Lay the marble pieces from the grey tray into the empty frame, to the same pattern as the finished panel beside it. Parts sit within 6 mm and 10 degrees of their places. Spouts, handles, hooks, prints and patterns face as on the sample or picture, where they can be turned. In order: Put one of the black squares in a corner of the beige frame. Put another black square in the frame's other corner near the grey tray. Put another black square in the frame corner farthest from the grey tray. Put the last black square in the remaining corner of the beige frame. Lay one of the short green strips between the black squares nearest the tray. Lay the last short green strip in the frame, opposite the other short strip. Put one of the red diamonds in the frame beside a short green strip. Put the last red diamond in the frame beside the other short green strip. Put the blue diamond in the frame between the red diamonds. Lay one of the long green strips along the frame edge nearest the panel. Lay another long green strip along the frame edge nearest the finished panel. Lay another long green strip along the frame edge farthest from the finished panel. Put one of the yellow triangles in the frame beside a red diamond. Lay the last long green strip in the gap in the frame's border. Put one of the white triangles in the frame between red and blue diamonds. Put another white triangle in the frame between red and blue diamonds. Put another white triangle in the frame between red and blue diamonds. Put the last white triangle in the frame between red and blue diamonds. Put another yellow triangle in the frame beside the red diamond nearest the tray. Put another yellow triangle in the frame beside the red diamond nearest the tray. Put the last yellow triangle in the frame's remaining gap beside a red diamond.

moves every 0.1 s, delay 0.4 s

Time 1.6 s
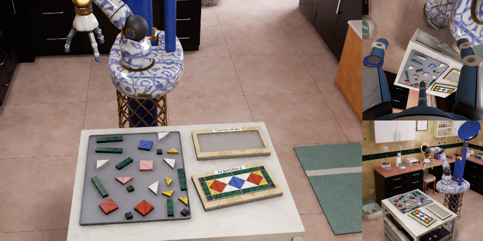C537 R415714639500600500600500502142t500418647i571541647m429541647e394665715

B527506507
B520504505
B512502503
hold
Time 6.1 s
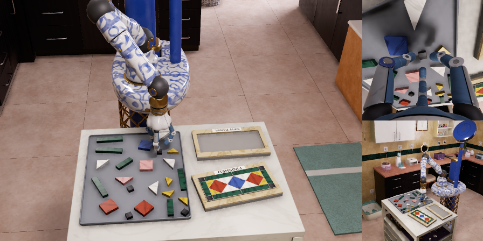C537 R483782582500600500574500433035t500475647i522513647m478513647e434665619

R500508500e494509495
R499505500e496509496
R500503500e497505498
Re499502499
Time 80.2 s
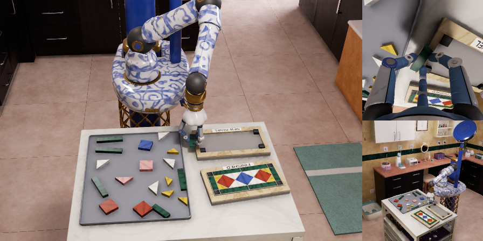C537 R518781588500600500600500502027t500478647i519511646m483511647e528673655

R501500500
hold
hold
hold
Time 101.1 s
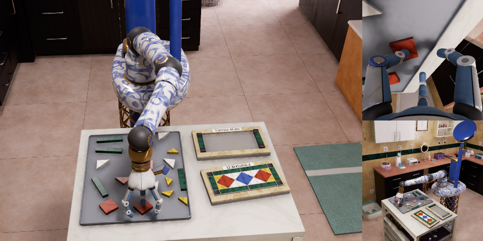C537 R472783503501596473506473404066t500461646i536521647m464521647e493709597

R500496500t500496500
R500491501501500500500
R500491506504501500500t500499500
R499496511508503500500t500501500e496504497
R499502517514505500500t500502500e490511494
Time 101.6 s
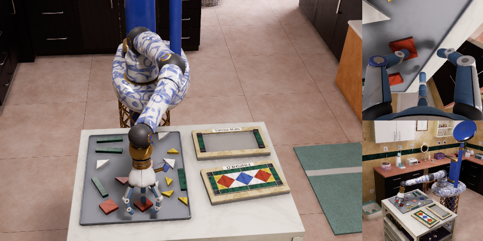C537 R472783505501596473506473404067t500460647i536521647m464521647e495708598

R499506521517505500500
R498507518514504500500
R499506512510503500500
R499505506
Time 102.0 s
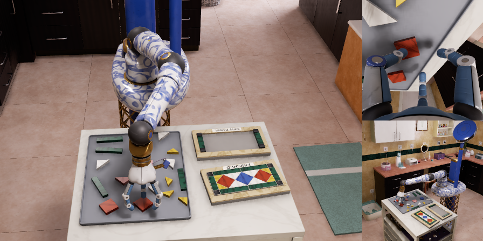C537 R472780507500598479504479402069t500457647i536521647m464521647e494707598

hold
R500501500
hold
R500500500
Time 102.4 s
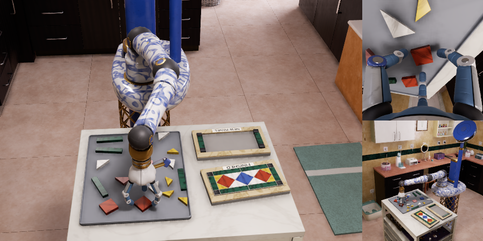C537 R471783515499600498498498400068t500458647i536521647m464521647e489712595

hold
hold
R500506500
R500512500
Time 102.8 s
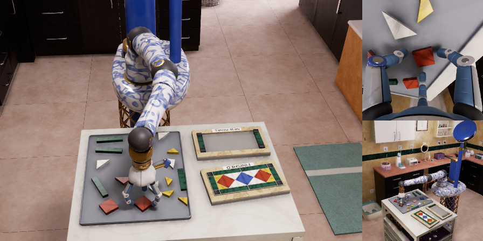C537 R471784516499600499497499400068t500458647i536521647m464521647e489712595

R499512500
R500507500
R500503501
hold
hold
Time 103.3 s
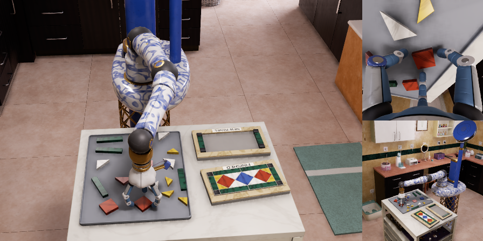C537 R471786516499600499497499400068t500458647i536521647m464521647e489713595

hold
R500500500t500506500i495497500m505497500
Rt500510500i491495500
Rt500505500i496497500
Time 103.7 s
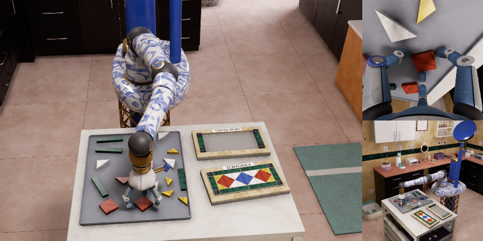C537 R471788516499600499497499400068t500458647i536521647m464521647e489714595

Rt500505500i495497500m505497500
Rt500501500i500499500m505497500
Rt500504499i496497499m504497499
Rt500505498i494497498m505497498
hold
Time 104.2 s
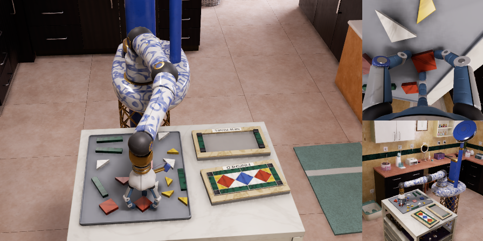C537 R471788516499600499497499400056t500465647i531518647m468519647e489714595

Rt500504499
hold
hold
R500496500
R500492500500501500500
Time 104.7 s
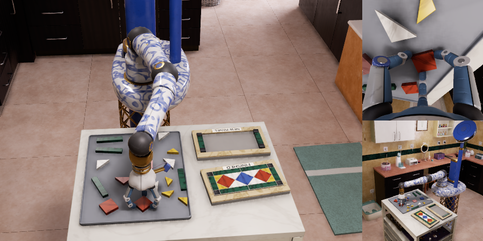C537 R471788516499600499497499400054t500466646i529517646m469518647e489714595

R502488502500502500500
R505486505500503500500
R510486512500506500500
R516488519500510500500
R523490527501514500500e537485521
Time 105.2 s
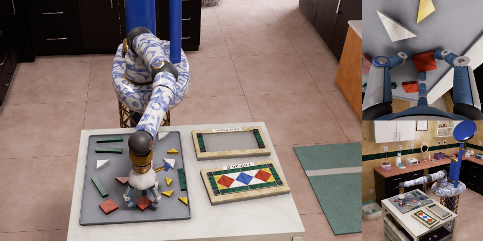C537 R471787516499600499497499400054t500466646i529517646m469518647e489714595

R528494534501518500500e543486527
R534497540500522500500e547486533
R538498545500524500500e547486539
R540499548501525501500
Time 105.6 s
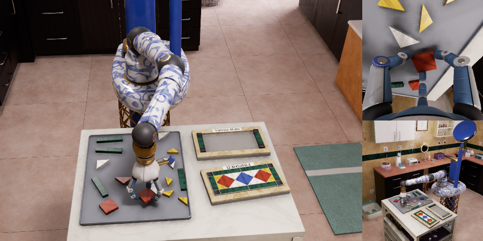C537 R475781520500600499488499401054t500466646i529517646m469518647e496707599

R539499548501525501500
R539500547501526500500
R540500547501526500500e531496546
R540500547501525500500e529499549
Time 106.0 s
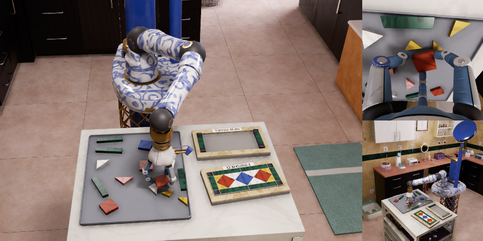C537 R489780537501600498459499409054t500466646i529517646m469518647e516701613

R540499548501525500500e525499550
R539499547501525500500e520497550
R538500546501525500500e517500550
R535500542501523500500
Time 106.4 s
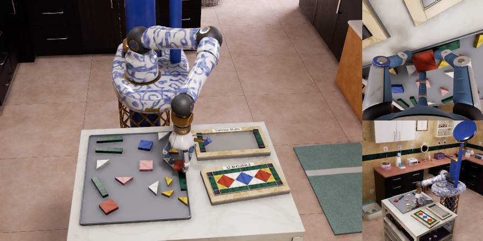C537 R506780557500600499428499431054t500466646i529517646m469518647e531697632

R531501538501520500500i496496499
R525502530501516500500
R519502523501512500500
R512502514500508500500e503506515
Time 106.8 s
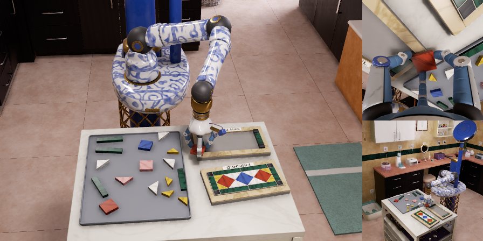C537 R523780577500600499408500461054t500466646i529517646m469518647e540697654

R507502508500505500500e502505509
R503501503
hold
hold
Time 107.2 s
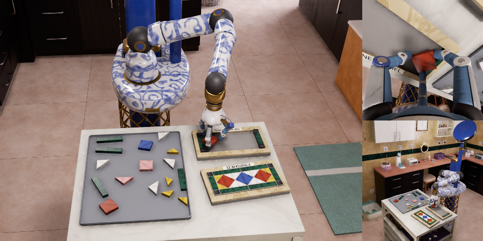C537 R533781589500600499401500483054t500466647i530517646m469518646e542697669

hold
hold
R500501500500502499500i495498499m504497499
R500503500500504498500
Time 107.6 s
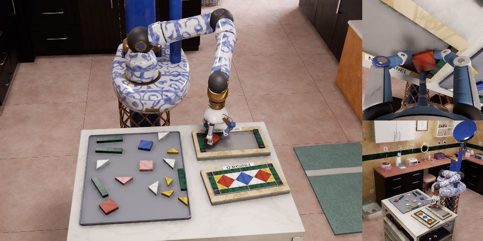C537 R536781592500600499401500489054t500466647i530516646m469518646e543698671

R500507500
R500509500
R500508500
R500504500
hold
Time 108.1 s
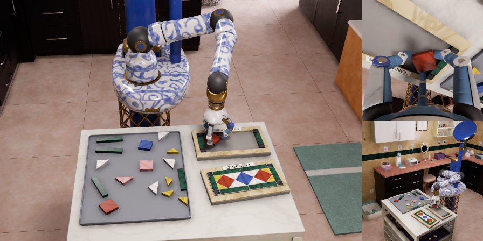C537 R536782592502600499400502493054t500466647i530517646m469518646e543698671

hold
R499500500t500503499i496498499m503497499
Rt500501500i499499500m501499500
Rt500499500i501500500m499500500
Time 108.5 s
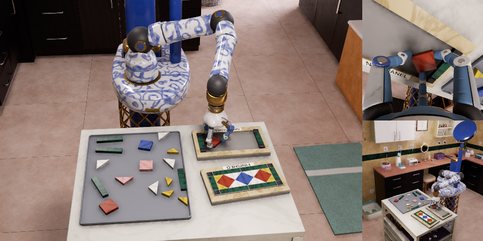C537 R536785592502600499400502493054t500466647i530517646m469518646e543699670

Rt500499500i501501500m499501500
Rt500498500i502501500m498501500
Rt500498500i502501500m498502500
Rt500497500i503501500
Ri502501500m499500500
hold
Ri501501500
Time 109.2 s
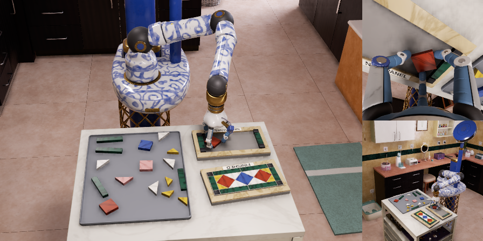C537 R536785592502600499400502493057t500464647i531518647m467519647e543699670

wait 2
R500490500t500497500i502502500m498502500
R499481499
R493479493499497500500i502501500e497491498
R485483486499494501500e498496490
R474486475498489501500
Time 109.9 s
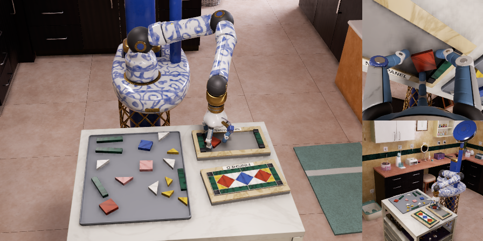C537 R536785592502600500400502493062t500461647i534519647m466519647e543699670

R465488466497485501500
R457489458497482501500
R453491454497480502500e487495454
R451493453496480502500e484498453
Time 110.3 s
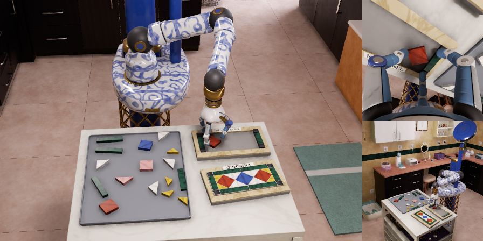C537 R533778589502600498401501488067t500459647i535521647m464521647e542696669

R451494454496480502500e481499453
R451496454496479502500e477500453
R451498453496479503500e474502453
R451499453496479503500e471504454
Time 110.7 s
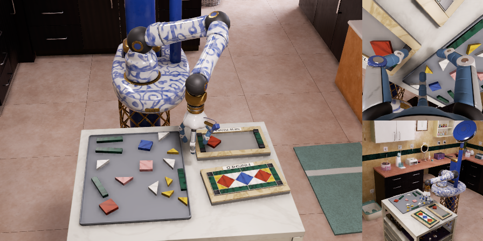C537 R513773570500600494408498460067t500458647i536521647m464521647e538692652

R451499453496480503500e467504456
R452501453496480503500e464507458
R452502453496480503500e461510460
R452503453496479504500e457512461
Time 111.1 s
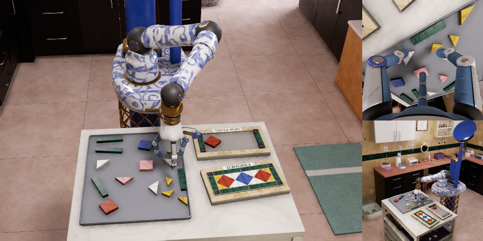C537 R492771550499599489424493435067t500458647i536521647m464521647e528692632

R451505453496479504500e453515463
R451507453496480504500e449519466
R453509454496481504500e445523469
R459511459496482504500
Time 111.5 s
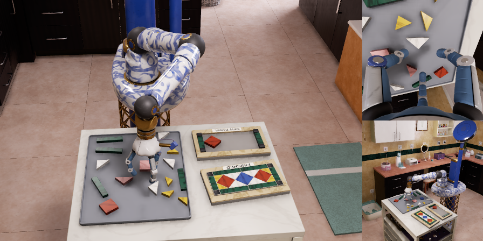C537 R471772530498599485447486416067t500458647i536521647m464521647e512695613

R466512466496485503500
R477512477497490502500
R486510486498494501500
R495507493
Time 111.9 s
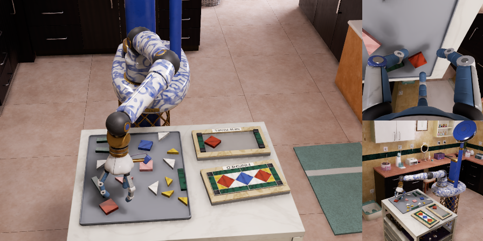C537 R453774513497598481471481406067t500458647i536521647m464521647e490704597

R499504497
R501501499499500500500
R501500500
hold
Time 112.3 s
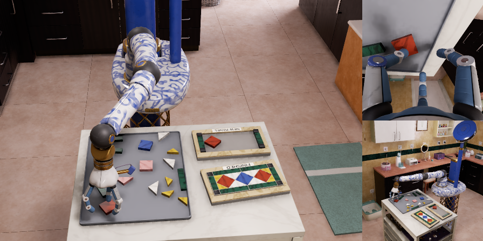C537 R441779502497597478488478403067t500458647i536521647m464521647e473712592

hold
hold
R500505500
R500509500
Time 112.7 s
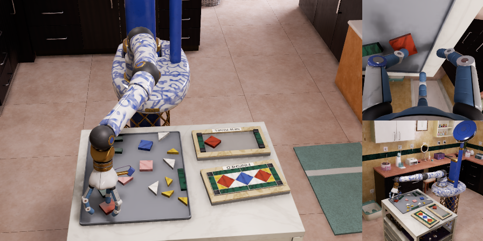C537 R441780501497597477488477403067t500458647i536521647m464521647e472712591

R500508500
R501505501
R505502505
R509501509
R511501510
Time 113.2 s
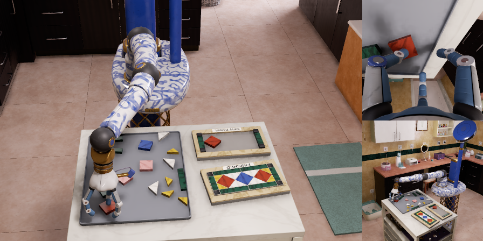C537 R441782501497597477488477403067t500458647i536521647m464521647e472713591

R511501510
R507501506t500497500
hold
hold
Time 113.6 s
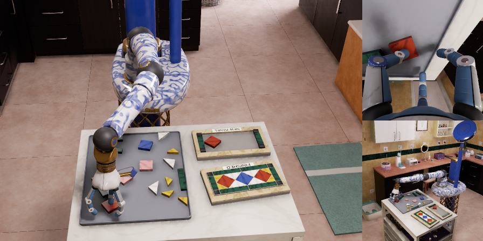C537 R444783504497597477488477403066t500460646i536521647m464521647e476712592

Rt500497501
R500500501t500496501
R500496500
R500492501e501498499
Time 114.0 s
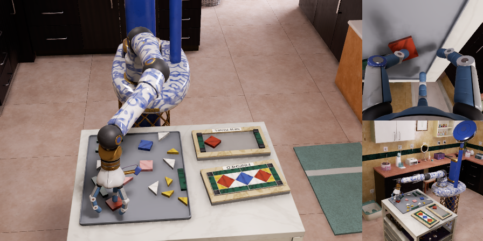C537 R446783506497597477488477403066t500460646i536521647m464521647e481710593

R500492505503500500500t500500501e499499499
R501495512507500499500t500502500e496500498
R502501518512500498500e492505498
R502505522515500498500
R501506519512500499500
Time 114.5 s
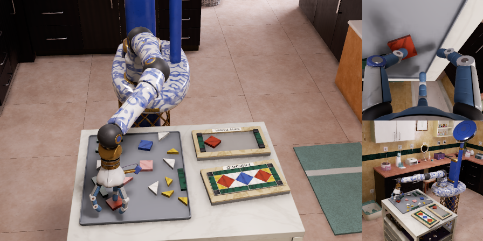C537 R446782506497597477488477403069t500456647i536521647m464521647e482709594

R501505512508500499500
R501504506
R500503502
hold
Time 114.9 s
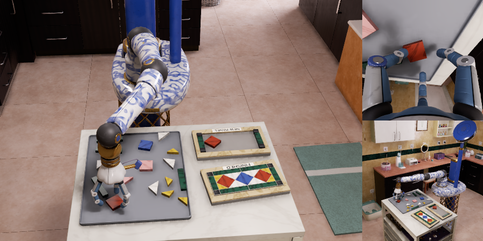C537 R447781512499599489488489401068t500458647i536521647m464521647e479711593

hold
hold
R500500500
hold
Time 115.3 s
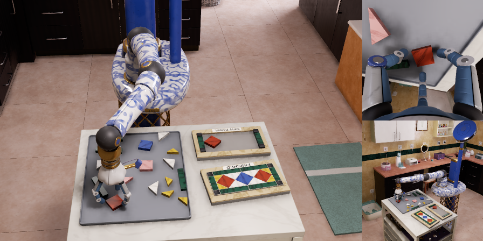C537 R447783517499600499488499401068t500458647i536521647m464521647e478712592

hold
R500506500
R501512501500501500500
R501512501
R500507500
R499503500
hold
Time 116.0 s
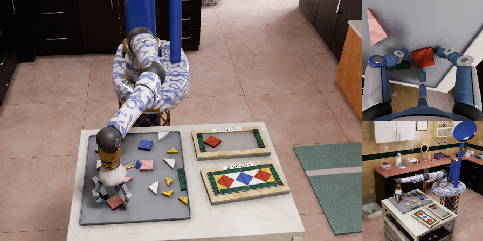C537 R447785517500600499488499401068t500458647i536521647m464521647e478713592

hold
hold
R500500500t500506500i496498500m504497500
hold
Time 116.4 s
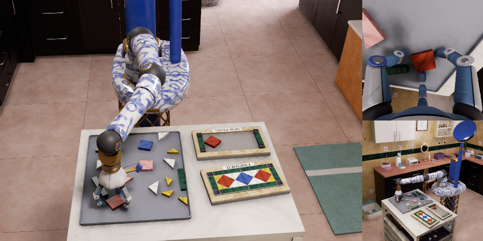C537 R447788517500600499487499401068t500458647i536521647m464521647e478714592

Rt500506500i496497500m504497500
Rt500506500i496497500m504497500
Ri495497500m505498500
Rt500501500m505498500
Rt500504499i496498499m504498499
Rt500505498i495497498m505497498
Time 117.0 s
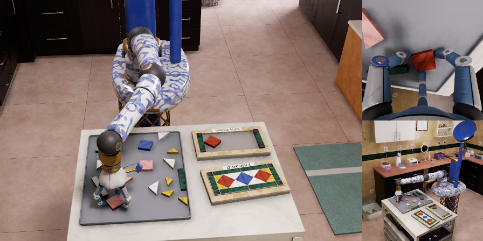C537 R447788517499600499487499401059t500463647i532519647m467519647e478714592

hold
hold
Rt500504499
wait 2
R500496500
R501492501
R503488502
R507486504501498500500
R514486510501494500500
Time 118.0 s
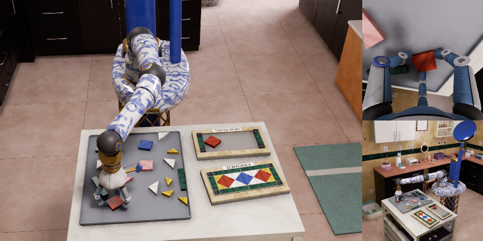C537 R447788517499600499487499401054t500466647i530517646m469518646e478714592

R523488515500489500500
R534490522500485500500e542482517
R542494528500482500500e548483522
R550497533500478501500e551481528
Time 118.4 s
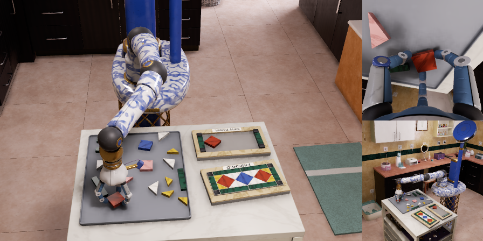C537 R449784518500600499488499401054t500466647i530517646m469518646e480711593

R556499537501476501500e550481534
R559499539501475500500e546482537
R559499539501474500500e541483539
R559499539501474500500e536483541
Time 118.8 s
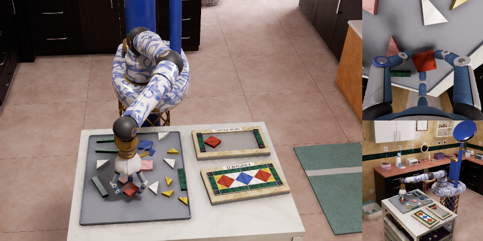C537 R462780526500600499508499400054t500466647i530517646m469518646e496704600

R559500539501474501500e532485542
R559500539501474501500e528487542
R559499539501475500500e524488542
R558499539501475500500e520489541
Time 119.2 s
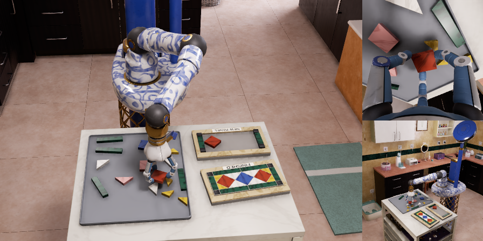C537 R486780542500600499543499410054t500466647i530517646m469518646e516695616

R558499539501475500500e517492539
R558500538501475500500m504496499e514493538
R558500538501475499500e511494536
R558500538501474499500e509496534
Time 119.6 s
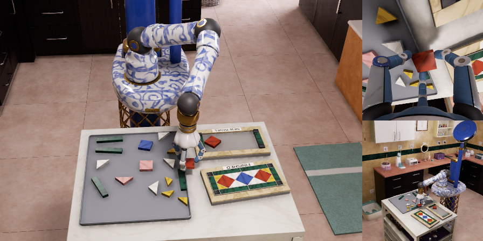C537 R508780556499600499571500429054t500466647i530517646m469518646e528689634

R557500538500475500500e508499531
R553500535500477500500e507501527
R547500531500480499500e505501521
R537502525501484499500e504503514
